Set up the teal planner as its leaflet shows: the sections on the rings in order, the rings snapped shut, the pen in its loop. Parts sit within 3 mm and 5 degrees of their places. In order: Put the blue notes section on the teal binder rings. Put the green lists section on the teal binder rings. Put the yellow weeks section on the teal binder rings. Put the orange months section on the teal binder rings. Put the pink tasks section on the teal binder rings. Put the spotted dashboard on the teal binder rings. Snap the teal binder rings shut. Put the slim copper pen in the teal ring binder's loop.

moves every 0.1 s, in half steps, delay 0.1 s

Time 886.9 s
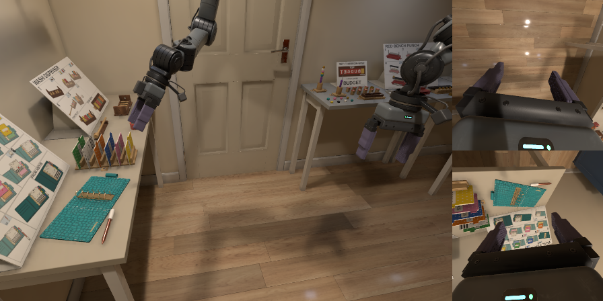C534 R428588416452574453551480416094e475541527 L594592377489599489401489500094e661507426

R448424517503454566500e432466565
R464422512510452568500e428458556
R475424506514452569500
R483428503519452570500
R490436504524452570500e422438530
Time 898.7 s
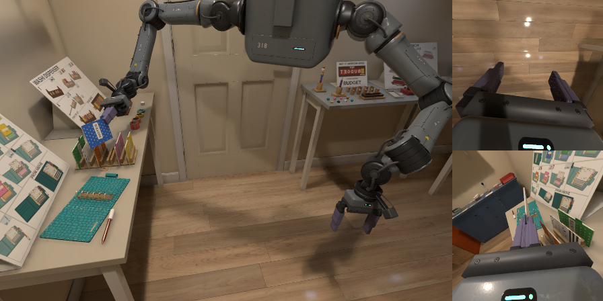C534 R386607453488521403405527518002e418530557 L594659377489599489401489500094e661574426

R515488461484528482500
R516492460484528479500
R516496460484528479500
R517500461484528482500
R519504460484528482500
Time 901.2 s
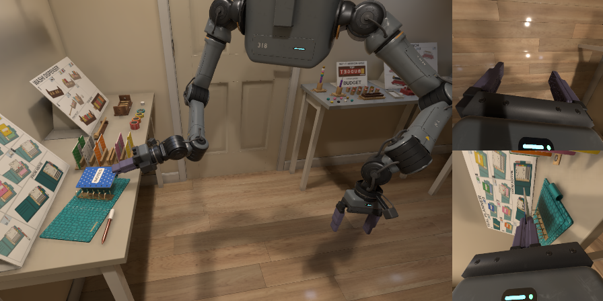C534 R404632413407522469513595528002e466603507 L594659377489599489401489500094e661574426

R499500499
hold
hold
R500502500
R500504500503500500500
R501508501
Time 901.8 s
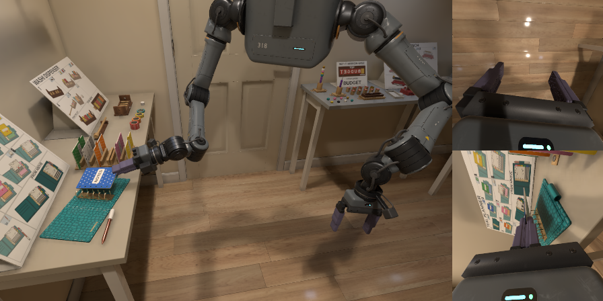C534 R404632413408522469513595528002e467603507 L594659377489599489401489500094e661574426

R501510501503500500500
R500512500503498500500
R499514499504498498500
R499518499504500498500
R501516499504500498500
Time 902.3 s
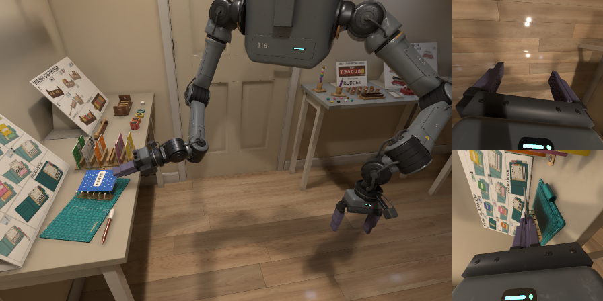C534 R404635414408523469513594531002e467603507 L594659377489599489401489500094e661574426

R501510499503500500500
hold
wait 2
R500500500500500500514
hold
hold
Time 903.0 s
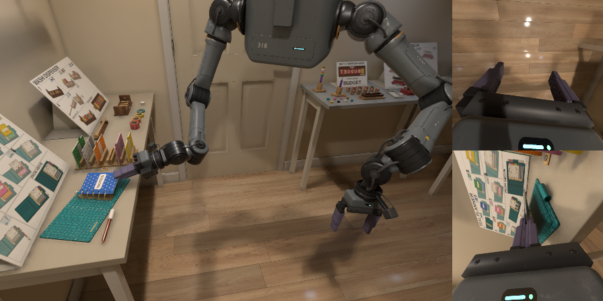C534 R404638413408524469513593533002e468603506 L594659377489599489401489500094e661574426

hold
hold
hold
R506500503
R514498505
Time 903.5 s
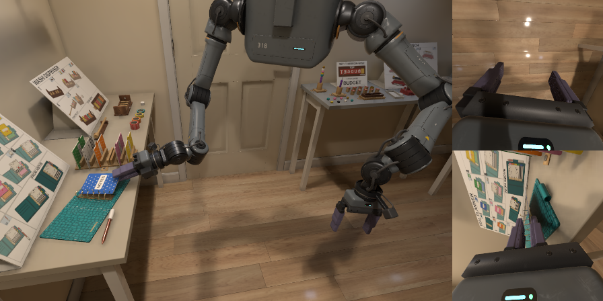C534 R404637413408524469513593533016e468603506 L594659377489599489401489500094e661574426

R527496509
R537492513e526512514
R534486513504494504500e528516526
R524480515509484511500e510512548
R509472517512476517500e485504563
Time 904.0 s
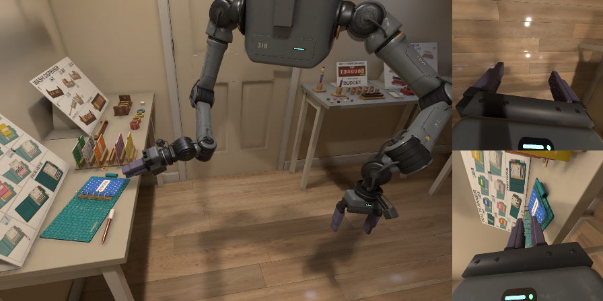C534 R412635416409523467510593536016e472606510 L594659376489599489401489500094e661574426

R496464518516472518500
R488460519516472518500
R482458519515470519500
R475456520515470519500
R467456523515470519500
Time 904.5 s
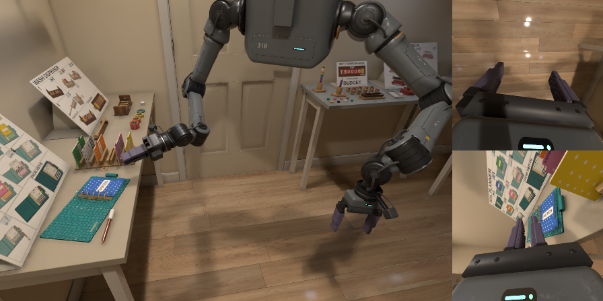C534 R410625421417514446483586548016e461603529 L594659377489599489401489500094e661574426

R461456524515470519500
R458456526516472518500
R455458527516472518500
R454462528516470518500
R450464530515470519500
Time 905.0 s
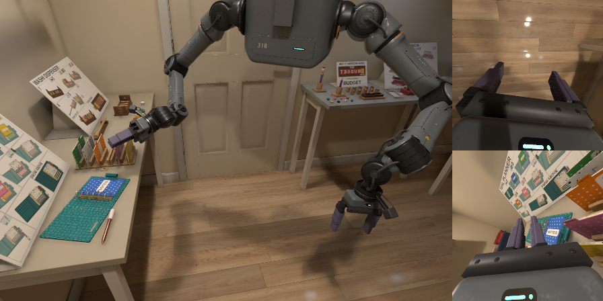C534 R399613428433510427455573551016e439583548 L594659377489599489401489500094e661574426

R448470531515470519500
R448476531516470518500
R448480531516470518500
R447484532515470519500
R447490532515472519500
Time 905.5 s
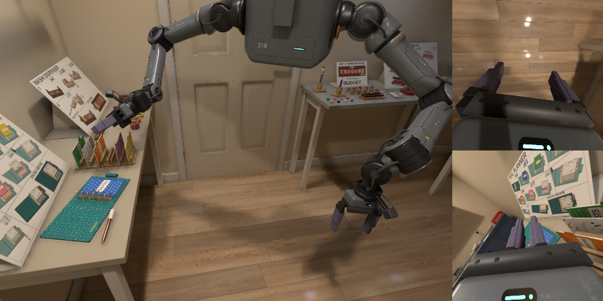C534 R385606437454512412429555544016e424554557 L594659377489599489401489500094e661574426

R450496532515472519500
R453498532515470519500
R454504534515470519500
R456508532515472519500
R460512531515472519500
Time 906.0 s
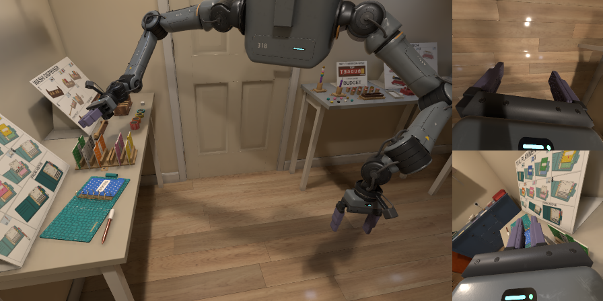C534 R371605446478518404410534528016e420540557 L594659377489599489401489500094e661574426

R461516529515472519500
R465522528515470519500
R467526526515470519500
R472530523516472518500
R476534522516472518500
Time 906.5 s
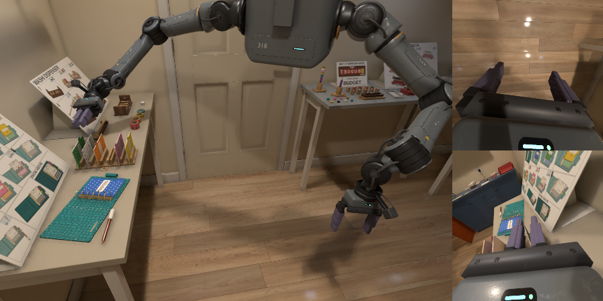C534 R361611454500530405401514504016e420545555 L594659377489599489401489500094e661574426

R481538517515472519500
R486544514515474519500
R492546509512480514500
R497550503506490506500
R501546499
